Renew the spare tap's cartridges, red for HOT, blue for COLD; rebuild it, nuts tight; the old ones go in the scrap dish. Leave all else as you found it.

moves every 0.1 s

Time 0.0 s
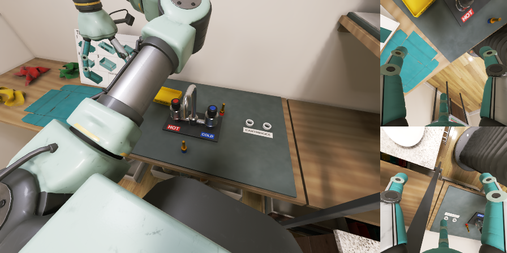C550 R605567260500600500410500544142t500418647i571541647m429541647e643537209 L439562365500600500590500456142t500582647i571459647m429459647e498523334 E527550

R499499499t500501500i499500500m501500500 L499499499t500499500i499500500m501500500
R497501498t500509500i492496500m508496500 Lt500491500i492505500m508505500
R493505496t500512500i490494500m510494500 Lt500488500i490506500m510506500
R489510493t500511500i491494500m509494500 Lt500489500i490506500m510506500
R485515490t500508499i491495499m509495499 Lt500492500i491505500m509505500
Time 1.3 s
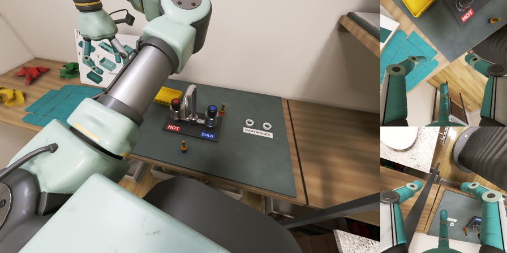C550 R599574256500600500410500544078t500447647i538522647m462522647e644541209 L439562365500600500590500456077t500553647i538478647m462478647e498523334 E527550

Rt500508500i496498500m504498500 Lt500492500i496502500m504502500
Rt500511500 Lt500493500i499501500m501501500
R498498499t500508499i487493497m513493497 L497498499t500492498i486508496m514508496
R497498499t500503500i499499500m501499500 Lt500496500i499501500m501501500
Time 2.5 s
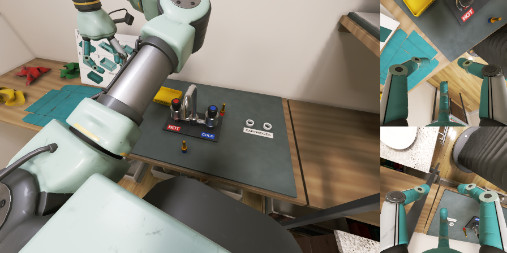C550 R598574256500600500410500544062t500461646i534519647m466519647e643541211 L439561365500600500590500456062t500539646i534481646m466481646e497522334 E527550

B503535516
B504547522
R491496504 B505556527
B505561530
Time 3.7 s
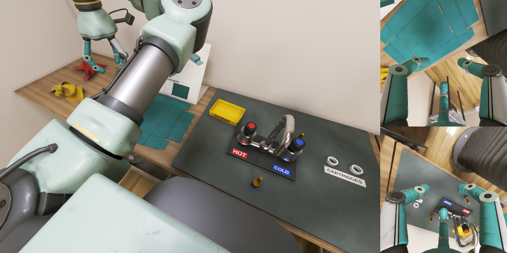C550 R599573255501600500410501544062t500461646i534520647m466520647e646541208 L440562364500600500590499456062t500539646i534481646m466481646e501522332 E527550

hold
hold
hold
hold
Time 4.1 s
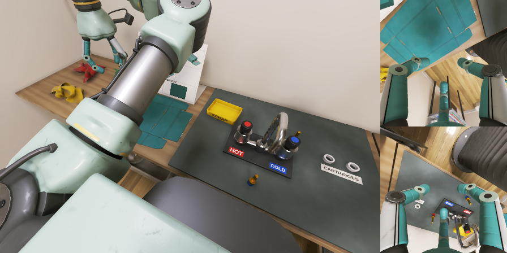C550 R598574256500600500410500544062t500461646i534520647m466520647e643541211 L439561365499600500590501456062t500539646i534481646m466481646e496522335 E527550

hold
hold
hold
hold
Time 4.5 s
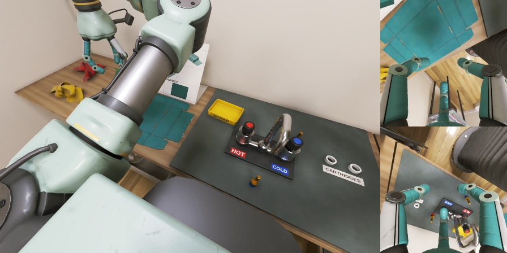C550 R599574256500600500410500544062t500461646i534520647m466520647e644541210 L439561365500600500590500456062t500539646i534481646m466481646e498522334 E527550

hold
hold
hold
hold
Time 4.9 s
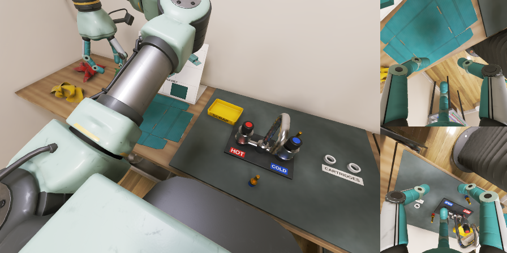C550 R598574256500600500410500544062t500461646i534520647m466520647e644541210 L439561365500600500590500456062t500539646i534481646m466481646e498522334 E527550

L498499499
L497499499500501501500
L496498499500503502500
L494498499500504503500
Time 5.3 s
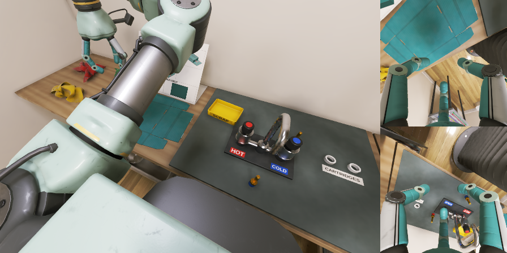C550 R598574256500600500410500544062t500461646i534520647m466520647e644541210 L439561365499600500589501455062t500539646i534481646m466481646e498523334 E527550

L492497499500505503500e499507503
L491497499500506504500e499509504
L490497498500507505500e499510504
L489496498499508506500e499510504
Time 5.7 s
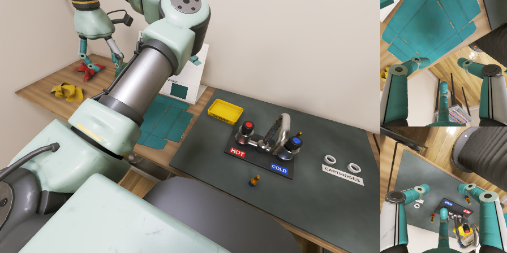C550 R598574256500600500410500544062t500461646i534520647m466520647e644541210 L436561365494600500586505449062t500539646i534481646m466481646e498525335 E527550

L487495498499509506500e499511504
L486494498498511507500e498512505
L485494498498512508500e498513505
L484493498498513509500e498514505
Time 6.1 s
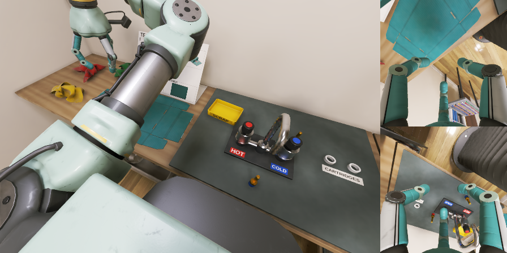C550 R598574256500600500410500544062t500461646i534520647m466520647e644541210 L432559364486599499579511439062t500539646i534481646m466481646e497528336 E527550

L484492498497514510500e498515505
L484490498496515511500e499518505
L484489497495516512500e497518506
L484489497494517512500e497520506
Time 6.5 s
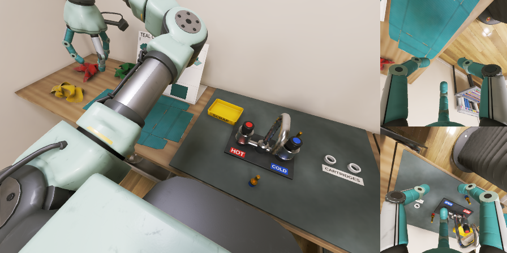C550 R598574256500600500410500544062t500461646i534520647m466520647e644541210 L426556364474597499565517426062t500539646i534481646m466481646e496533338 E527550

L484487497493519513500e496519506
L484486497491520514500e497520505
L485484497490520515500e497522505
L486483498488521516500e496523505
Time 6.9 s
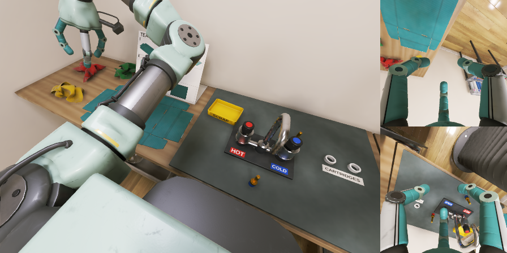C550 R598574256500600500410500544062t500461646i534520647m466520647e644541210 L421551363459591497544517412062t500539646i534481646m466481646e495539339 E527550

L487482498486521516500e494525506
L489481498484522517500e496527504
L491479498482522517500e495528504
L494479499480523518500e496528503
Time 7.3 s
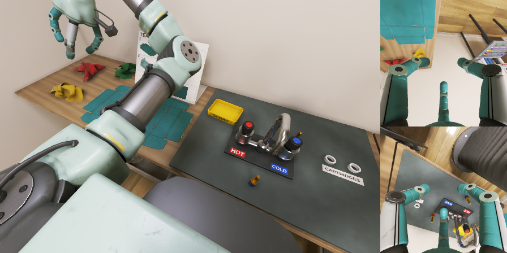C550 R598574256500600500410500544062t500461646i534520647m466520647e644541210 L417545362441580495518507402062t500539646i534481646m466481646e494547341 E527550

L496476499478523518500e493529503
L500477500475523519500e494530502
L502476501473522520500e494531501
L506477502470522520500e494532500
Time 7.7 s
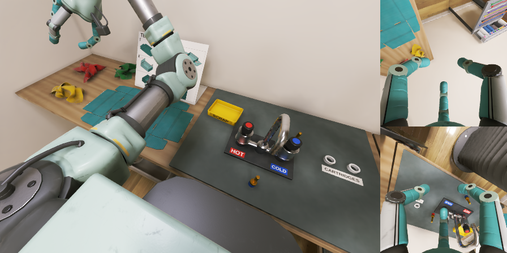C550 R598574256500600500410500544062t500461646i534520647m466520647e644541210 L416537363423564493492480402062t500539646i534481646m466481646e492557342 E527550

L510476503468521521500e492532500
L515477505466520521500e491533499
L519479506463518522500e491536497
L524481507461517523500e491535496
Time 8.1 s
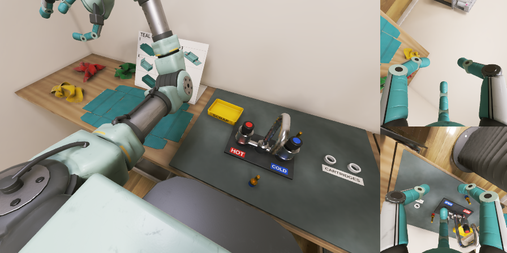C550 R598574256500600500410500544062t500461646i534520647m466520647e644541210 L420528364409540493480441422062t500539646i534481646m466481646e489567341 E527550

L528482507459515524500e490536495
L532484508457513525500e488536494
L537487509455509527500e484537494
L541488508456504530500e479538493
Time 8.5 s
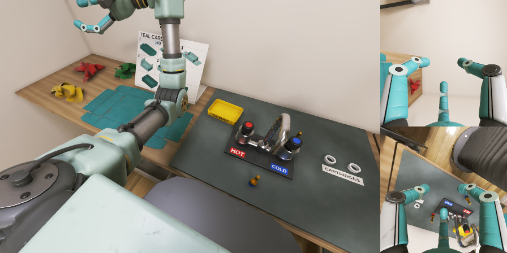C550 R598574256500600500410500544062t500461646i534520647m466520647e644541210 L431522367400509496493407463062t500539646i534481646m466481646e485580340 E527550

L541487503463498534500e466537496
L534485496479491538500e452533499
L525483490497488540500e437525503
L518484486511489541500e429516504
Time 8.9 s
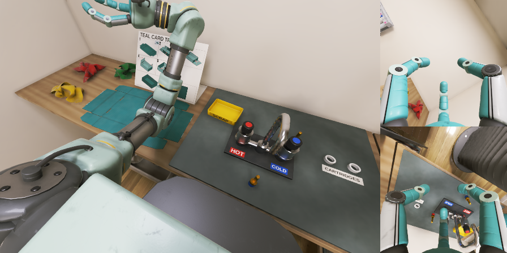C550 R598574256500600500410500544062t500461646i534520647m466520647e643541210 L444516367406466492534406495062t500539646i534481646m466481646e471591339 E527550

L516489486517492542500e425508503
L518496487518495543500e424503499
L520505490516497545500e423499495
L522514492513499546500e424494491
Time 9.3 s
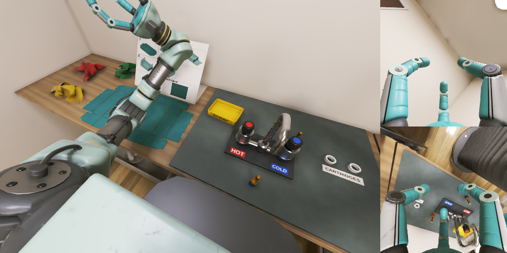C550 R598574256500600500410500544062t500461646i534520647m466520647e644541210 L452513363435428476576437483062t500539646i534481646m466481646e445593338 E527550

L522522494509501547500e425491486
L524527495504500549500e426486483
L530527495499494550500e431483480
L538522495495486547500e442482481
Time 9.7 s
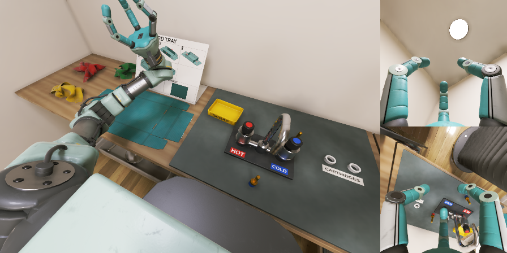C550 R598574256500600500410500544062t500461646i534520647m466520647e644541210 L462521361484406471598489481062t500539646i534481646m466481646e420589333 E527550

L544516497494480541500e456482484
L546513499494478535500e466483487
L546514503494477532500e473485489
L544518505495477532500e475485489
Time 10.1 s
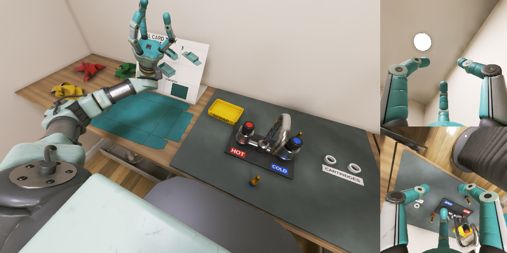C550 R599574256500600500410500544062t500461646i534520647m466520647e644541210 L477526361527406478596528501062t500539646i534481646m466481646e406584328 E527550

L541524507495477532500e476486488
L536531509496478533500
L532538510496479533500
L527543511497480534500
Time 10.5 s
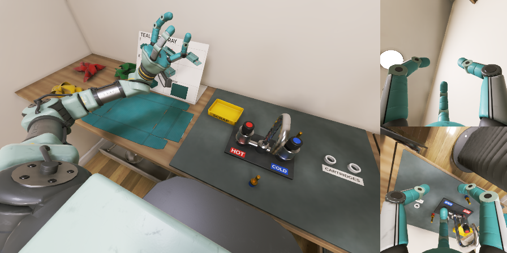C550 R599574256500600500410500544062t500461646i534520647m466520647e644541210 L493537366567426498573565523062t500539646i534481646m466481646e398578323 E527550

L522549510496480535500
L515553510497481535500
L509557509497482535500
L502560507497484536500
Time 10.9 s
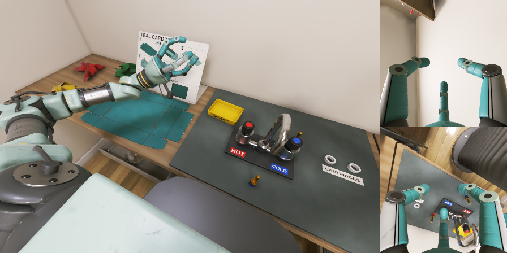C550 R599574256500600500410500544062t500461646i534520647m466520647e644541210 L500556370589458519535588532062t500539646i534481646m466481646e390572318 E527550

L495562505497485536500
L489562503497486536500
L484561501497487535500
L483557498496488533500
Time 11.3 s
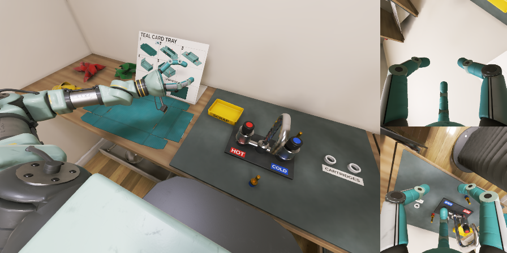C550 R599574256500600500410500544062t500461646i534520647m466520647e644541210 L498578373594497535491595531062t500539646i534481646m466481646e385566314 E527550

L488550495495491530500
L500540492493495525500
L517526489492499519500e513501516
L531514484492503514500
